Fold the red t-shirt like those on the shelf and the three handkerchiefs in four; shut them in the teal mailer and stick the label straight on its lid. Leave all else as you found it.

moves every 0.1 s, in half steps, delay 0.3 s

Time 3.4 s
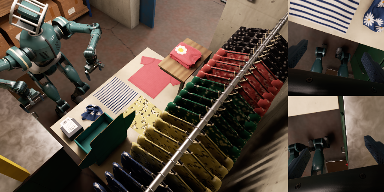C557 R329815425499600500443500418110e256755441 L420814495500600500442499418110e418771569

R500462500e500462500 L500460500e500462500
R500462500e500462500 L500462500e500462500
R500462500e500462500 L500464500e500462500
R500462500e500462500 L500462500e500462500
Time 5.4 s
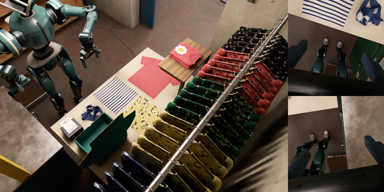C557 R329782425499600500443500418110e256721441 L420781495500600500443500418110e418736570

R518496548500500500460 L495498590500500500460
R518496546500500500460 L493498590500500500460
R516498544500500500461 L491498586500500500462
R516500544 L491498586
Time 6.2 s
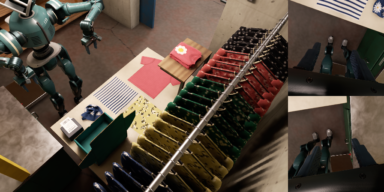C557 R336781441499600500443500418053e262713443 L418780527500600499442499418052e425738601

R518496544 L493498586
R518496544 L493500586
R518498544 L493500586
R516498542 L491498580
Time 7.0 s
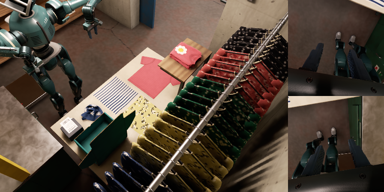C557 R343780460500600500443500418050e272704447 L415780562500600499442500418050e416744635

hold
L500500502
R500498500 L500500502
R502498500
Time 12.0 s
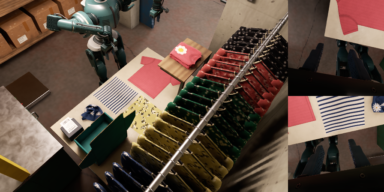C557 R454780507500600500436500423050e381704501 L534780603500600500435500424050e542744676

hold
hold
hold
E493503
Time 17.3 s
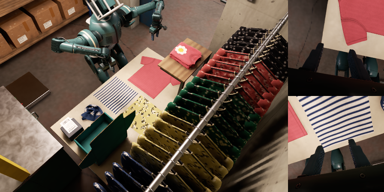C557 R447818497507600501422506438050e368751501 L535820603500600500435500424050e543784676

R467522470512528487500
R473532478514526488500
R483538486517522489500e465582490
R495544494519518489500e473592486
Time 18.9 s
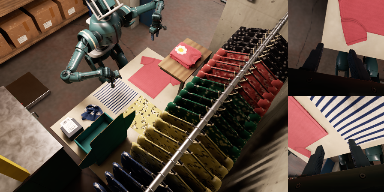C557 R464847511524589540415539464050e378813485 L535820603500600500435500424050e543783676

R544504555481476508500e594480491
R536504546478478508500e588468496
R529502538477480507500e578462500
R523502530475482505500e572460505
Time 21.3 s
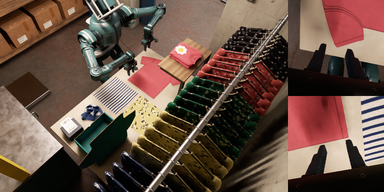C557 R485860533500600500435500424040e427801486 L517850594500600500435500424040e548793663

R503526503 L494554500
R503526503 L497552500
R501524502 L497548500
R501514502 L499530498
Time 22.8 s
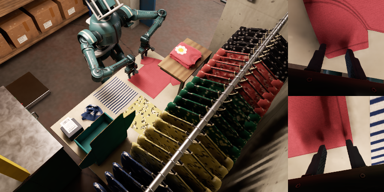C557 R485869534500600500435500424040e428805487 L513869592500600500435500424040e549801657

R497506500 L500504503
R493512504 L500512506501502502500
R491514505 L500514506
R496510501 L500510503
R499508498 L500506500
R500506500 L500506500
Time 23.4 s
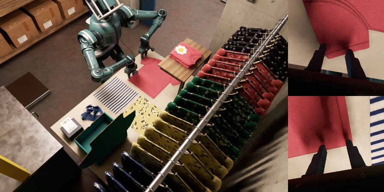C557 R484871534500600500435500424040e428806487 L513871593500600500435500424040e549802658

R500506500501498502500 L500506500
R500506500 L500506500
R500506500500500500500 L500504500
R500506500 L500504500
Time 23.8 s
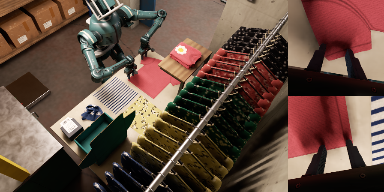C557 R484873534500600500435500424040e428807487 L513872593500600500435500424040e549803657

R500506500 L500506500
R500506500 L500506500
R500506500 L500504500
R500506500 L500504500
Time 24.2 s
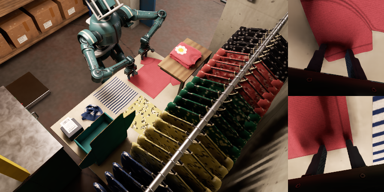C557 R484874534500600500435500424040e427808487 L513873593500600501435500424040e548803657

R501506502 L500506500
R501506502 L500506500
R500506500 L500506500
R500506500
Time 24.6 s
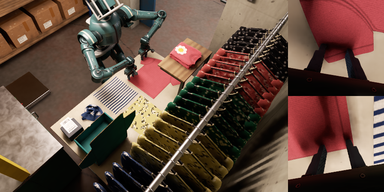C557 R484875534500600500435500424040e428808487 L513875593500600500435500424040e548804657

R500506500
hold
hold
R500506500502500499494 L500506500500500500495
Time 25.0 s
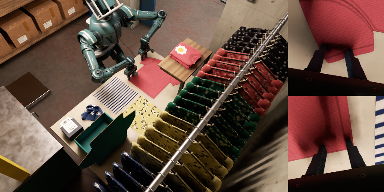C557 R484876535500600500435500424040e428809487 L512875593500600500435500424040e548804657

R501506502
R503504503501500502490 L501504502500500500490
R504506505
R505504506502500499490 L501506502503500500497
R504504505502500499500
R504506505500500500490 L501504502500500500494
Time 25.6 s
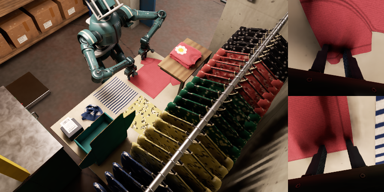C557 R484876535500600500435500424040e428809487 L512875593500600499435499424028e548804658

R504506505500500500490
R503504503501500502490 L501506502502500499495
R503504503
R504506505500500500492 L501506502501498502493
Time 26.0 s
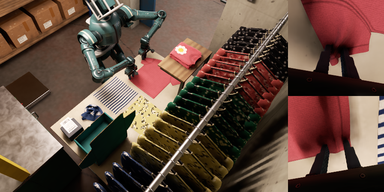C557 R485876536500600500436500424022e429809488 L513875593499600499435499424020e548804658

R504506505502500499492 L501506502501498502493
R503506503
R503506503500500500495 L500506503502500499495
R504506505
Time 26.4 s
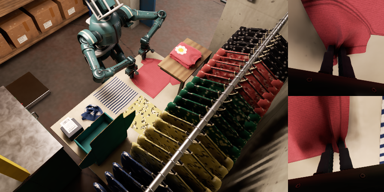C557 R486876537500600500436500424008e430809488 L513875593499600500435499424007e548804658

R504506505
hold
R501504502
hold
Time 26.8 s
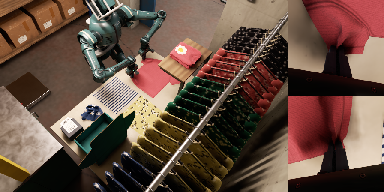C557 R487876537501600499436500423004e431810489 L513875593500600500435500424004e548804657

R501506502
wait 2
R492498506503502503500 L494496508
R485490510 L489490515504500502500
R479490515504502505500 L481490518504500505500
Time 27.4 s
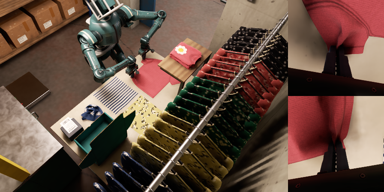C557 R487876538501600499436500423004e431810489 L512875593500600500435500424004e548804657

R476496518504500505500 L476494521504500505500
R476500521505500506500 L475500523504500505500
R476500521505500506500 L475502523505500506500
R474500522505500506500 L474500522505500506500
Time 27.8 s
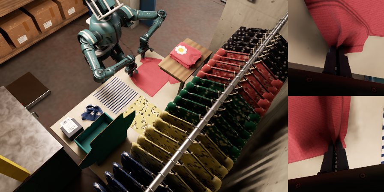C557 R483874541498600502435500424004e431810488 L509873596497600502435500424004e548803659

R474500522504500505500 L474500522507500505500
R474500522504500505500 L476500521507500505500
R476502521505500506500 L476500521505500506500
R476502521505500506500 L474500522504500505500
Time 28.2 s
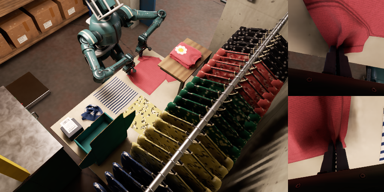C557 R477874546493600506435500424004e430811488 L503873601493600506435500424004e548804660

R477500519504500505500 L476500521504500505500
R485500513503500503500 L486500512
hold
R500500500
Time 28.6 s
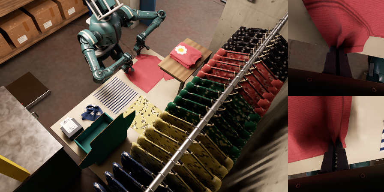C557 R472874550490599509435500424004e429812488 L498873606490599509435500424004e548806660

L500500500
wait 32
R503492497503500503500 L506484495504500505500
R506486495505500506500 L512468490506500508500
R506484492505500509500 L516464484508500509500e506474495
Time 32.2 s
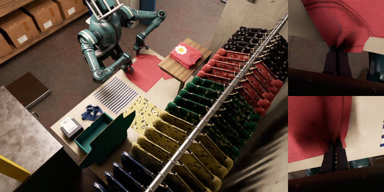C557 R471874551489599510435500424004e429813489 L497873606489599509435500424004e548806661

R506484492506500510500 L516464484508500509500
R509484492508500509500 L518466485508500509500
R509486492508500509500 L520468483508500509500
R509486492508500509500 L523470481508500509500
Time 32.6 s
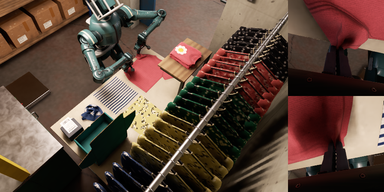C557 R472871550484598513435500424004e430811488 L500866604484598514435500424004e548801659

R511488491508500509500 L524474479508500509500
R511488491508500509500 L526476478508500509500
R511490491508500509500 L526478478506500508500
R511490491508500509500 L528480477508500509500
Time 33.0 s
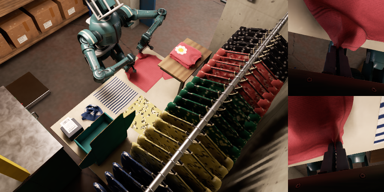C557 R475868548477595519435500424004e431811489 L504859600477595519435500424004e549798657

R512492490508500509500e507496502 L529482475508500509500
R512494490508500509500e511494504 L529486475509500508500
R512496490508500509500 L529492475509502508500
R514496488508500509500 L531496474506502508500
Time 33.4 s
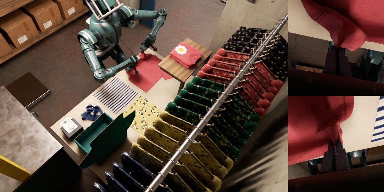C557 R477866546470592525435500424004e432810489 L510855595470592525435499424004e549797652

R514498488508500509500 L531498474506500508500
R512500490508500509500 L531500474508500509500e500498466
R512500490508500509500 L531504474508500509500
R512502490508500509500 L531508474508500509500
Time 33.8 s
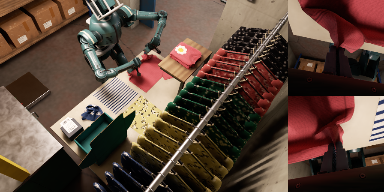C557 R480865543464588531435500424004e435810491 L517853589464588530435500424004e550798646

R512504490508500509500 L529512475508500509500
R512506490508500509500 L529516475508500509500
R512506490508500509500 L528520477509500508500
R511506491508500509500 L526522478508500506500
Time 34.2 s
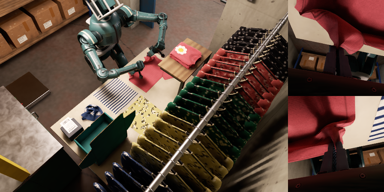C557 R483865541458583536435500424004e438812493 L524854583458583536435499424004e549799638

R511508491508500509500 L524522479506500508500
R511510491508500509500 L523526481508500509500e489508457
R509512492508500509500 L521530482508500509500e487504453
R508512494508500509500 L520530483506500508500e487508453
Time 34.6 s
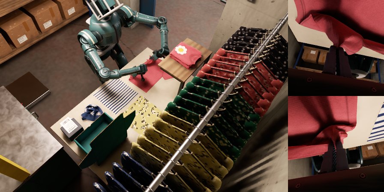C557 R485867539452578541435500424004e441814495 L529858578452578541435500424004e548803629

R508514494506500508500 L518532485506500508500
R508514494508500509500e520506517 L520534486509500508500
R508512494508500509500e520498517 L515532487509500508500
L508520494
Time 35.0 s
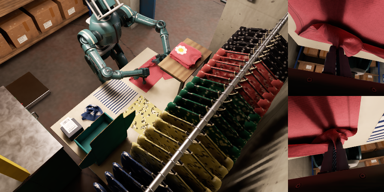C557 R487869537447572545435500424004e445816499 L534865574447572545435500424004e545805619

hold
hold
hold
hold
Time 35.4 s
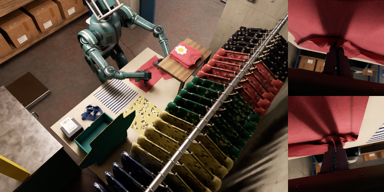C557 R489871536444567548435500424004e447816501 L536870572443567548435500424004e541809612

R493496504503500503500 L494490505501500502500
R486492509e498492494 L486478512503500503500e513478512
R485490510503500503500e496486493 L483474514504500505500e513472515
R485488510504500505500e496488493 L484472516504500505500e510474515
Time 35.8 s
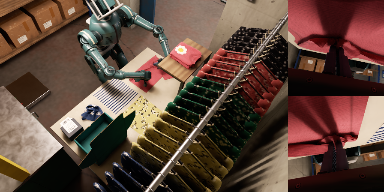C557 R488871536443566549435500424004e447816501 L536869573443567548435500424004e542809613

R485490510504500505500 L483474514504500505500e509474514
R485490510504500505500 L483474514504500505500e507476515
R485490510504500505500 L482474515504500505500
R483490511504500505500 L483474517504500505500
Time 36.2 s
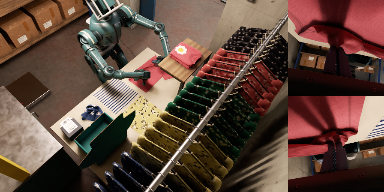C557 R485869539441564550435500424004e446814499 L532863576441564550435500424004e544803616

R482494513505500506500 L481480518505500506500
R480494514505500506500 L477482519505500506500
R479496515505500506500 L476484521505500506500
R480496514505500506500 L479484518505500506500
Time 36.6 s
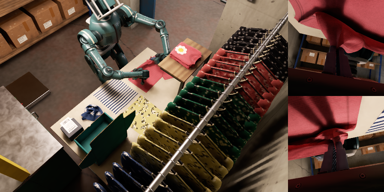C557 R481867541439560552435500424004e444814498 L528858580439560552435500424004e546800620

R488498507 L488490510
hold
R500500500
hold
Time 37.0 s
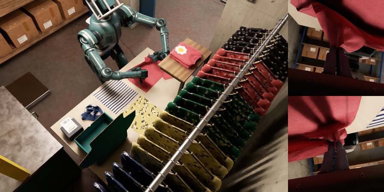C557 R477866544437556554435500424004e442816497 L524855583437556554435500424004e547799624

hold
hold
L500502500
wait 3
R506500492 L506504495
R516502484498498501500 L514508488
R520504480 L517510486
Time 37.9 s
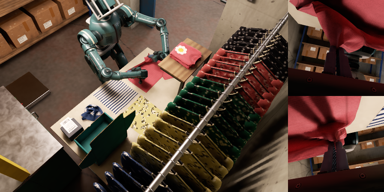C557 R477866544437556554435500424004e442816497 L524855583437556554435500424004e547799624

R519506482500500500526e518490509 L517512486498500501526
R512504487 L512508490
R508502494 L506504495500502500500
R504500499 L503500497
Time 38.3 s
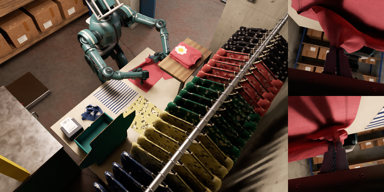C557 R481866541436556553436499424004e445815499 L527857581437556554435500424004e545801620

R505500496 L505500496
R514498488497500497500 L514498488497500497500
R524496479494500492500 L524494479495500494500e493484480
R537490469488500486500 L537488469490500488500e492478478
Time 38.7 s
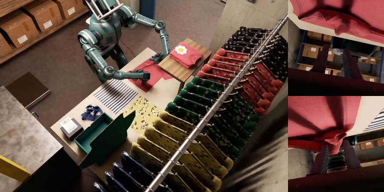C557 R482867539437556554435500424030e446814500 L528858580437556554435499424030e545802618

R547482460485500482500 L547484460485500482500
R552478459482500479500 L550482457481500477500
R552476459479500476500 L551480455479500476500
R552474456479500476500 L551482455479500476500
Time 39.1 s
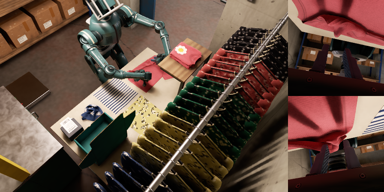C557 R489865534441564550435500424030e450810501 L535856574441563551435499424030e543799614

R552476456479500476500 L550488457479500476500
R549478462479500476500e507458502 L547494460479500476500
R541478465481500477500e504462499 L543498464481500477500
R524486479488500486500 L524500479487500485500
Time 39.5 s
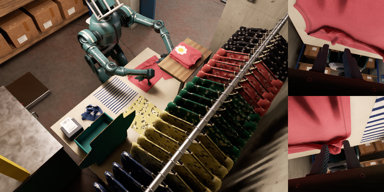C557 R500860524454580539435500424030e452803502 L546852564454579540435500424030e542794610

L508500494
R500500500499500498500 L502500499
R500500500
hold
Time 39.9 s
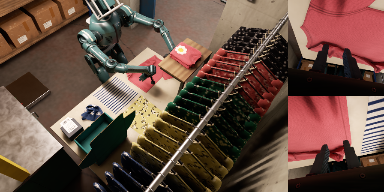C557 R507856518465589529435499424030e453797502 L553851558465589530435500424030e541791610

R498502501500498500510 L497500503498502501510
R489504509500486494500 L489504512493512501500
R477504517501474486500 L480506520487526498500e519482547
R474502519501470483500 L475504523485532497500e520482551
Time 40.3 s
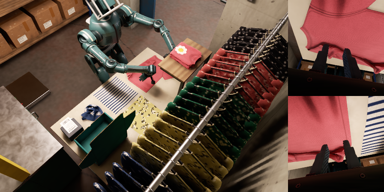C557 R508856518465589529435500424030e452797502 L553851558465589530435500424030e541791610

R474502519500470484500 L475504523483532499500e517482551
R477504519500468484500 L475506523483530499500e516488550
R474504519500468484500 L475506523485530497500
R476504518500468484500 L474504522485532497500
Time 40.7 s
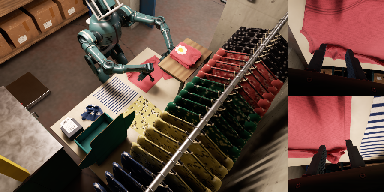C557 R503857522469592523451506413040e446797496 L549852562472592527421494439040e546788621

R477504519501468483500 L474504522483532499500
R476504521501468483500e476492484 L476506521483532499500
R476504521500470484500 L476506521486532499500
R477502519501470486500 L474504522486530499500
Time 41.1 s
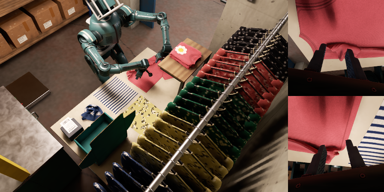C557 R498858526476596516475510404040e440797492 L543854567480596521409490460040e548787631

R477504519501468486500 L476504521485530497500e504494541
R477508519500466487500 L478508521487532498500e502496530
R477510519498466491500 L480510520490534498500
R479512518498466491500 L481512518493534498500
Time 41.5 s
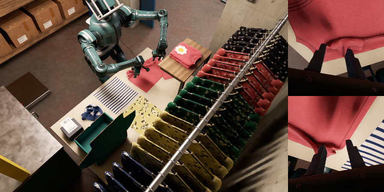C557 R492859530484598512500513401040e435796489 L538855572485598513402488484040e549786640

R479512518498466491500 L483512517493534498500
R477512517498466494500 L480512517495534497500
R479512518498466494500 L480512517493534495500
R479512518496466493500 L483512517492534496500
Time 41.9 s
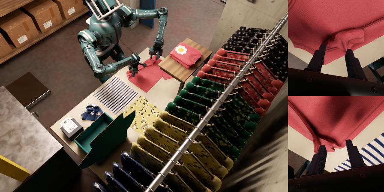C557 R488861535490599508527510404040e432797488 L533857576490599509401489511040e549787645

R479510518496466493500 L483510517493534498500
R479512518496466493500 L482510515495536497500e499498511
R479512518498466494500 L482512515493536495500
R477512519499466493500 L480512517492534496500
